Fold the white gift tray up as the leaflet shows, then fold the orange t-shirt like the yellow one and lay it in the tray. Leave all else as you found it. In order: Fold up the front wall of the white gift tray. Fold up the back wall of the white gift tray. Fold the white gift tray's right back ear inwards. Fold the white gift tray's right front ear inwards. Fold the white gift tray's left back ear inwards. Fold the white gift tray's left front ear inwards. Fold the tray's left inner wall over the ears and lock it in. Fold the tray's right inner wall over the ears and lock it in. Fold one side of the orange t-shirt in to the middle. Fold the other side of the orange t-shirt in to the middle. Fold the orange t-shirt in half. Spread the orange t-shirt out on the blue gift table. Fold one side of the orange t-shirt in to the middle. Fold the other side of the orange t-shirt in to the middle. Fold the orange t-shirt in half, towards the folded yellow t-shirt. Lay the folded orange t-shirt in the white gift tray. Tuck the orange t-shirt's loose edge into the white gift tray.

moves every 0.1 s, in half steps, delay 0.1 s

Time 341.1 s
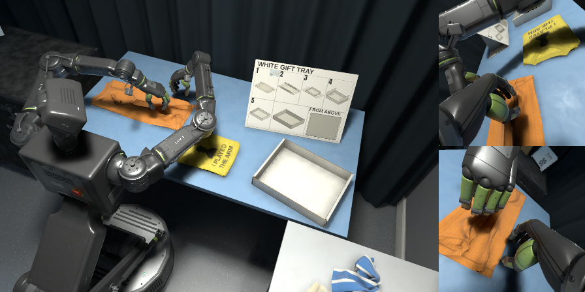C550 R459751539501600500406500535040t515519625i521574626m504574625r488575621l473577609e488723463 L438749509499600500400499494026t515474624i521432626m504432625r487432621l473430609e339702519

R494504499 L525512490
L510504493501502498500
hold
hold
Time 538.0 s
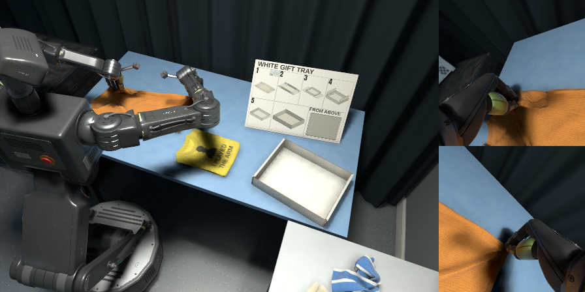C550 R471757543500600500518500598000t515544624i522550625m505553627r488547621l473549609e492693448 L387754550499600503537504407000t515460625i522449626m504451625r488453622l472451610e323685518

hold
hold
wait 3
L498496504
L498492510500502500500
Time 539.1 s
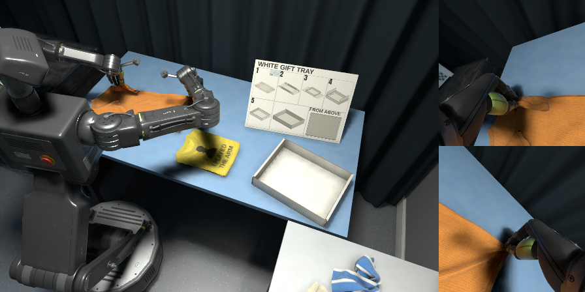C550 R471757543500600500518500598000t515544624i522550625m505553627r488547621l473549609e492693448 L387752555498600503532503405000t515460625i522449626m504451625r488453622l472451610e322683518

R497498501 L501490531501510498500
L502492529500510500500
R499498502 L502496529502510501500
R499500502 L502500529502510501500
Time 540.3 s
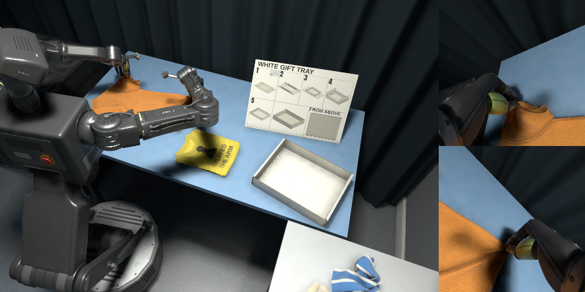C550 R471759545500600500518500598000t515544624i522550625m505553627r488547621l473549609e491694450 L390755575499600503510503401000t515460625i522449626m504451625r488453622l472451610e323687518

R497500501 L499508515500506500500
R496500503 L500510513500506500500
R498502504 L500510513501506498500
R499502502 L501508512
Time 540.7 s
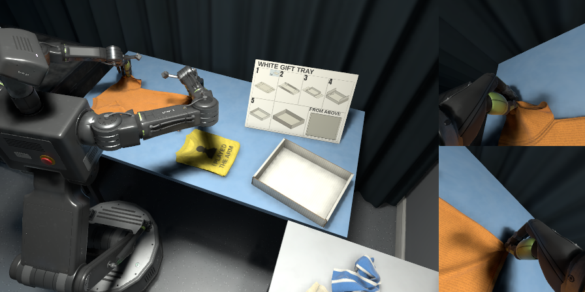C550 R471760546500600500518500598000t515544624i522550625m505553627r488547621l473549609e491695451 L391758579500600504506504400000t515460625i522449626m504451625r488453622l472451610e325689518

R499502502 L500506509500504500500
L499506506
R498500499 L498506504
hold
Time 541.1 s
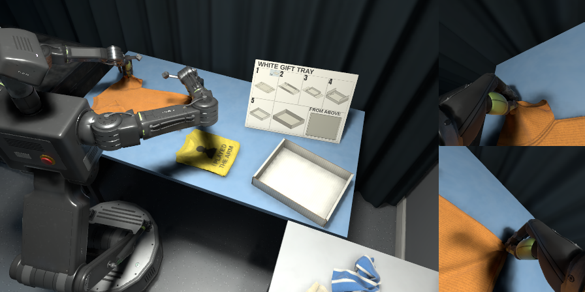C550 R472761547500600500518500598000t515544624i522550625m505553627r488547621l473549609e491695451 L391760581500600503503503400000t515460625i522449626m504451625r488453622l472451610e326691518

R498498499 L498500499
hold
hold
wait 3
L496494498
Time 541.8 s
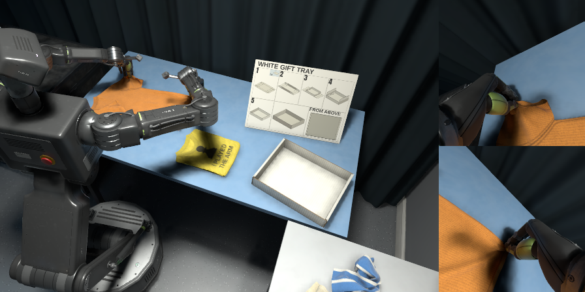C550 R472761547500600500518500598000t515544624i522550625m505553627r488547621l473549609e491695452 L391760581500600504503504400000t515460625i522449626m504451625r488453622l472451610e327692518

hold
hold
hold
L498498499
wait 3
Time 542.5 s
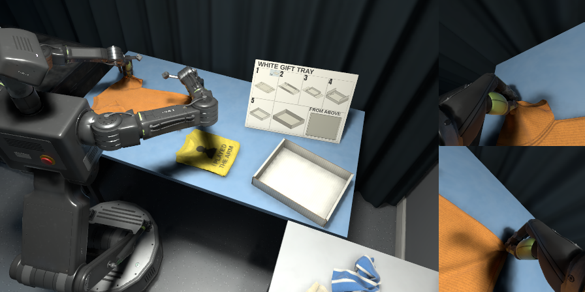C550 R472761547500600500518500598000t515544624i522550625m505553627r488547621l473549609e491695452 L391760581500600504503504400000t515460625i522449626m504451625r488453622l472451610e326692518

R497494496 L497492496
R497490496 L496484494
R498484495502500501500 L496472489500498500500
R497482492 L496464485500494500500
R495482491503500499500 L495462482500494500500
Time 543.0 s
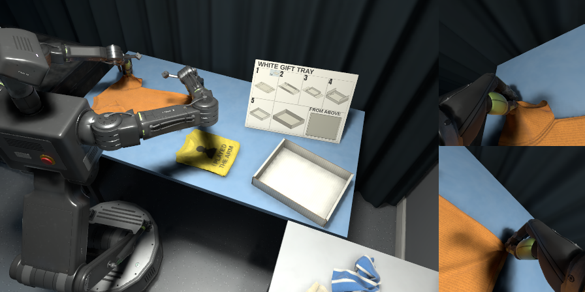C550 R472760546500600500518500598000t515544624i522550625m505553627r488547621l473549609e491695451 L391757580500600504504504400000t515460625i522449626m504451625r488453622l472451610e325690518

R495482491 L494466480500494500500
R494482489503500499500 L492468474500494500500
R495484487 L491472472500494500500
R496484485503498499500 L493472468500496500500
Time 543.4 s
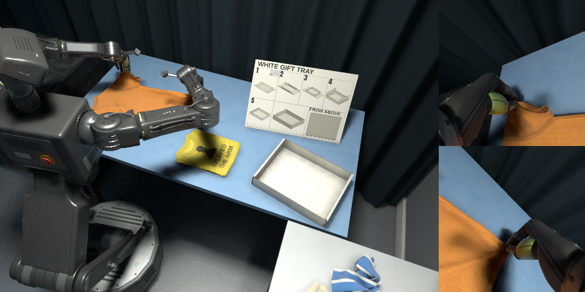C550 R471756544500600502518498598000t515544624i522550625m505553627r488547621l473549609e492694448 L390750576500600504509504400000t515460625i522449626m504451625r488453622l472451610e323685518

R496484485503498499500 L492474465500496500500
R494486484504500500500 L491476463502494501500
R494488484 L491480458503494499500
R495490482503500499500 L491484458501494498500
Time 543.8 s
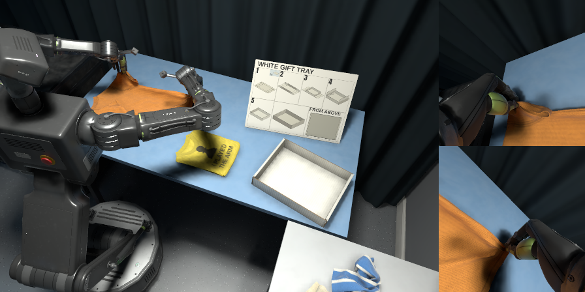C550 R471753542500600505518495598000t515544624i522550625m505553627r488547621l473549609e493693445 L389745569499600505513505401000t515460625i522449626m504451625r488453622l472451610e320680518

R495492482503500499500 L490488460500494500500
R492496483504500500500 L491492458
R493496481504500500500 L491496458500496500500
R493496481503500499500 L490498460502494501500
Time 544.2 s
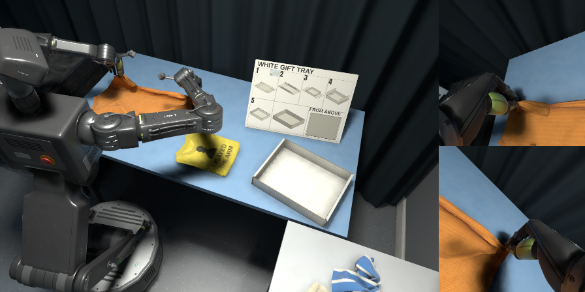C550 R470752538501600507518493598000t515544624i522550625m505553627r488547621l473549609e495693441 L387743560499600505516506402000t515460625i522449626m504451625r488453622l472451610e317677518

R495498482503500499500 L488500459502494501500
R493500481504500500500 L488500459500494500500
R493498481505500498500 L489500457500494500500
R493496481505500498500 L489502457500496500500
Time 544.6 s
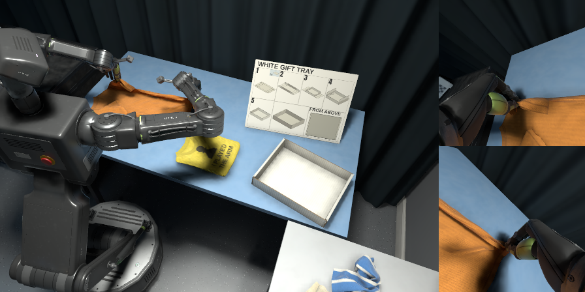C550 R469753535501600510518490598000t515544624i522550625m505553627r488547621l473549609e496693437 L385743551499600507521507402000t515460625i522449626m504451625r488453622l472451610e316676518

R493498481504500500500 L491502458500496500500
R493500481 L490502460500496500500
R495500482503500499500 L489504462500496500500
R494500484 L489508462500496500500
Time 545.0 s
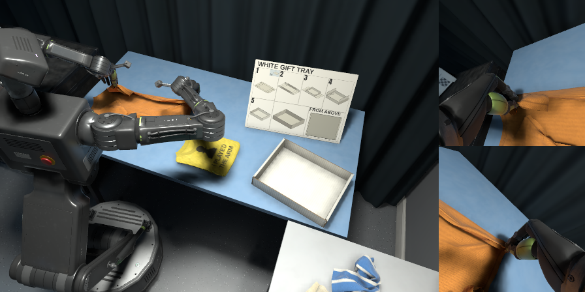C550 R468753531502599513518487598000t515544624i522550625m505553627r488547621l473549609e496693433 L383744542499600507524507403000t515459625i522449626m504451625r488453622l472451610e316676518

R494500484503500499500 L489512462500496500500
R494504484504500500500 L491516463500496500500
R494506484 L490520464500496500500
R494508484503500499500 L490522464500496500500
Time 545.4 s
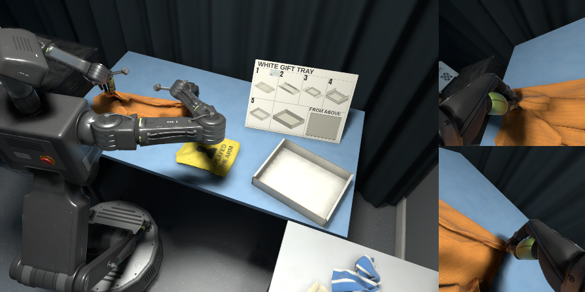C550 R467753528502599516518484597000t515544624i522550625m505553627r488547621l473549609e497693430 L381747534498600507527508404000t515459625i522449626m504451625r488453622l472451610e317678518

R493508486 L489524466498496499500
R494510484 L491524467497496501500
R494510484 L492524470500496500500
R496512485 L493526472500496500500
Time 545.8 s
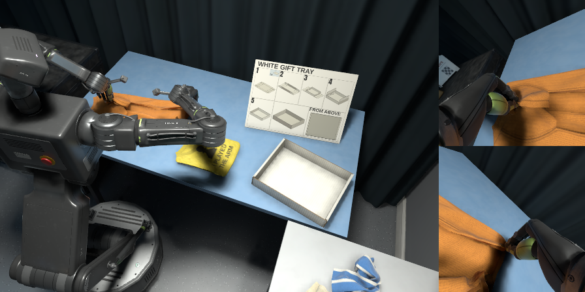C550 R467756525503599517518483597000t515544624i522550625m505553627r488547621l473549609e497694428 L379752527498600507530507405000t515459625i522449626m504451625r488453622l472451610e318681519

R498514486 L493526477500496500500
R496512489 L493520481500496500500
R496506494 L495512487
hold
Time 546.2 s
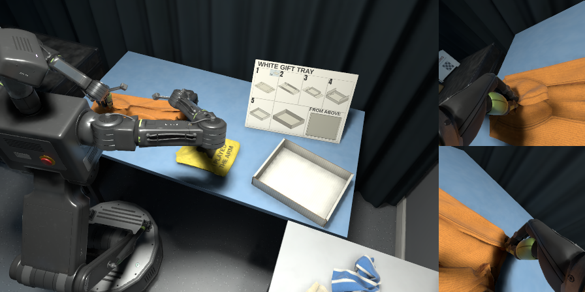C550 R466759522503599517518483597000t515544624i522550625m505553627r488547621l473549609e497695426 L378758522498600507533507406000t515459625i522449626m504451625r488453622l472451610e321685519

R497498496
L498498499
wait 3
R497500496 L498502495
R496502494 L495504491
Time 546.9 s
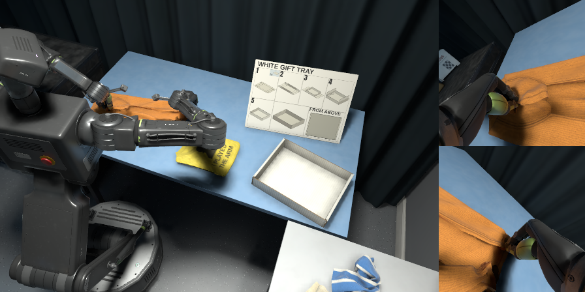C550 R466760522503599517518483597000t515544624i522550625m505553627r488547621l473549609e497695426 L378758521498600507533507406000t515459625i522449626m504451625r488453622l472451610e321686519

R496504489 L495508487
R496504485 L494510484
R495504487 L495510487
R495502491 L496506489
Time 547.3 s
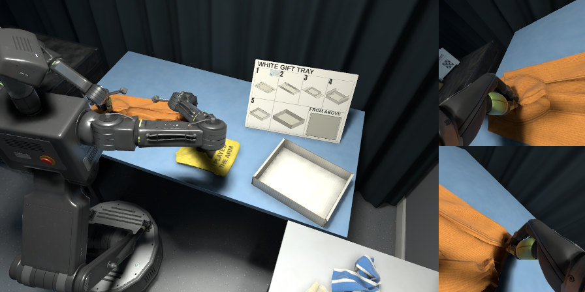C550 R466761520503599517518483597000t515544624i522550625m505553627r488547621l473549609e497695425 L378760519497600507533507406000t515459625i522449626m504451625r488453622l472451610e322687519

R498500495
hold
hold
hold
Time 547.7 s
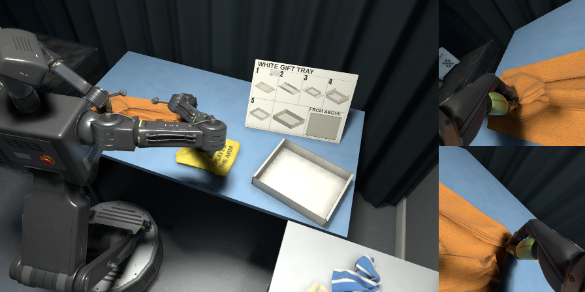C550 R466762519503599517518483597000t515544624i522550625m505553627r488547621l473549609e497695424 L378761518497600507533507406000t515459625i522449626m504451625r488453622l472451610e322688518

R496498494t505535481i497480490 L498498495t505463480i496523489
R494498489t503523488i498490496m499493495r499505501l498505501 L500498491t504474487i498514494m500503497r499494500l499495500
R495496487t501499498i499506500m498508499r500511501l498515501 L501498489t501497496i499496499m500489500r499488501l498487501
R495496487t500483500i501517500m499515498r500520501l500521500 L500498491t500514499i498484501m500483500r499480500l499481500
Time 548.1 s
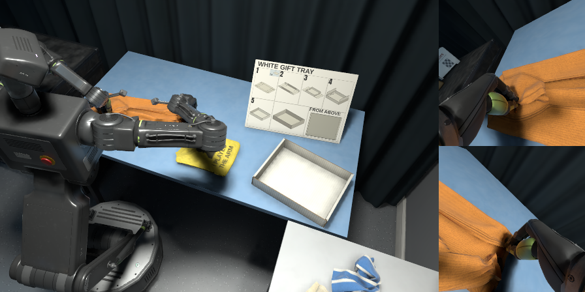C550 R465762518503599517518483597000t515545624i522550626m505553627r487548621l472550610e497695423 L378761517497600507533507406000t515460625i523449626m504451625r488452622l472450610e322688518

R495496487t500477501i500517500m500515499r500517500 L500498491t500518500i498482500m501486500r500485500l500485500
R495498487i500515499m500511499l501508499 L500498491t500519501i498484499m500488500r501492499l501492499
R496498485t500492500i499506499m500504500r500504499l501503499 L500498491t500508501i499494499m500494500r501495500l501495499
R496498485i499501500 L500498491t500501500m500497500
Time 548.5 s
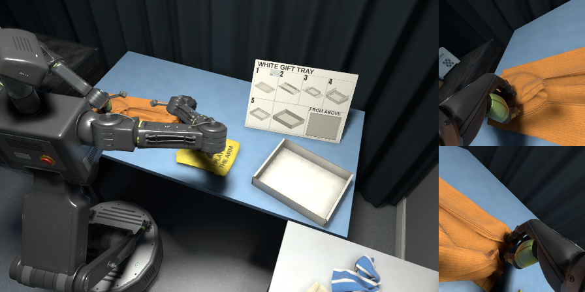C550 R465762515503599517518483597028t515525624i522568626m504569625r487568622l472570610e498694421 L378761515497600507533507406027t515475624i522432626m504433625r487434622l472431610e324688518

R495498487m500499500l500501500 L500498491
R495498487 L500498491
hold
hold
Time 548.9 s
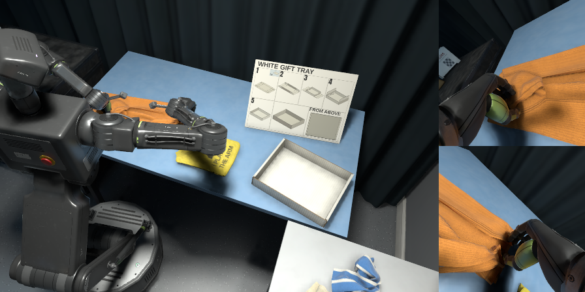C550 R464762512503599517518483597031t515524624i521569626m504569625r487569621l472572609e498694419 L379761514497600507533507406031t515476624i521430625m504430625r488430622l472428609e325689518

hold
hold
R496496498
L498500499
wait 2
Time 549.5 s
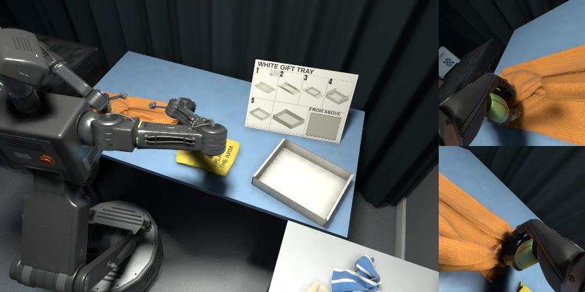C550 R464762512503599517518483597031t515524624i521569626m504569625r487569621l472572609e498694419 L379762514497600507533507406030t515476624i521430625m504430625r488430622l472428609e325689518

hold
R497490496 L497490496500502500500
R496478494 L495478496500506500500
R493460490497500501500 L492462494501510498500
R492448485493500501500 L489450490501514498500
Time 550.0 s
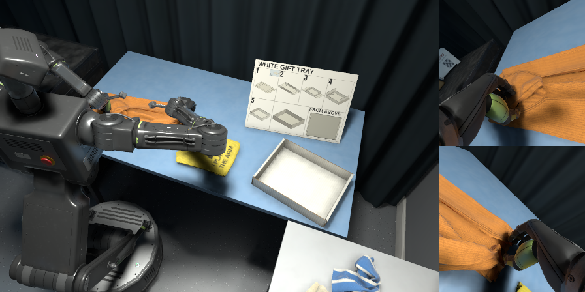C550 R464760511503599517518483597031t515524624i521569626m504569625r487569621l472572609e498693418 L379760513497600507531507405030t515476624i521430625m504430625r488430622l472428609e324687518

R490442484493500501500 L487444490500516500500
R492444485493500501500 L487446490500516500500
R493456488 L491458491500512500500
R494472493 L494472495500508500500
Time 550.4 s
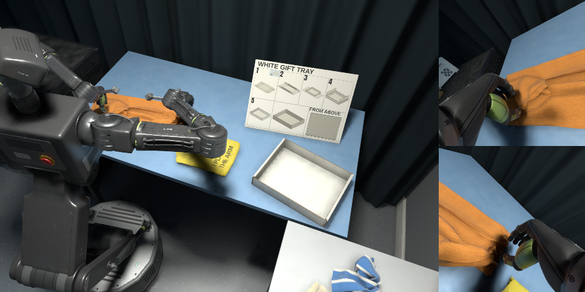C550 R462748508502599512518488598031t515524624i521569626m504569625r487569621l472572609e498690414 L376749511499600507520507402030t515476624i521430625m504430625r488430622l472428609e319679518

R497486496498498499500 L496486498
hold
R498498499
hold
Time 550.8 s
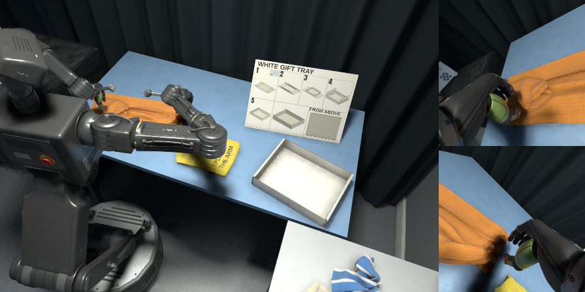C550 R462745507502599510517490598031t515524624i521569626m504569625r487569621l472572609e498689414 L376745511499600507517507402030t515476624i521430625m504430625r488430622l472428609e317676518

R496496500t500499500i500502499m500502500r500503500l500502500 Lt500502500i500498500m500498500r500498500l500498500
R487494505500498500500 L495496497500504500500
R475492510500492500500i500502500 L492494498500510500500
R458486520500484500500 L487492499500518500500
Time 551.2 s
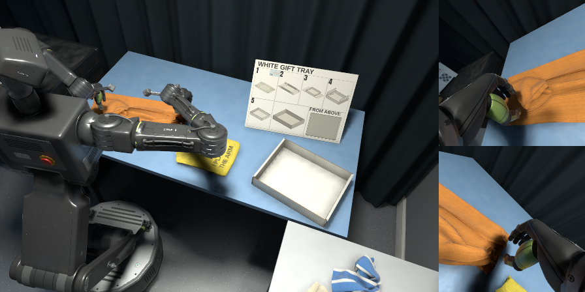C550 R460744508502599510516490598033t515523624i521571625m504571625r487572621l472573609e498690415 L376745511499600507514507401034t515477624i521429625m504429625r488429622l472427609e317676518

R441482527500478500500e500500553 L486490498500524500500
R432482532498476499500e499498564 L483490499500526500500e455494501
R429484533498474499500e495500566 L482492500500528500500
R427486532497474501500 L481494498498530499500
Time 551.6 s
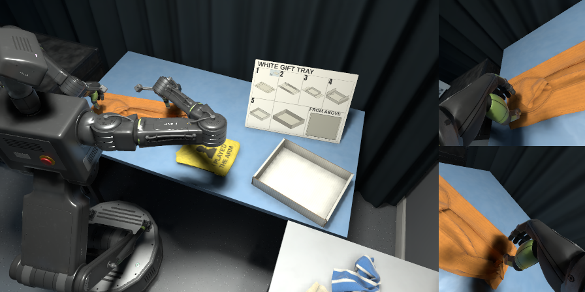C550 R448741514500600509499491600033t515523624i521572625m504571625r487572621l472573609e498690425 L373743511500600507496507400034t515478624i521428625m504428625r488428622l472427609e309674518

R430488531499474502500 L482492496500528500500
R431490529500474500500 L481494498500528500500
R431490529500476500500 L483494499500530500500
R429492529500476500500 L483496499500530500500
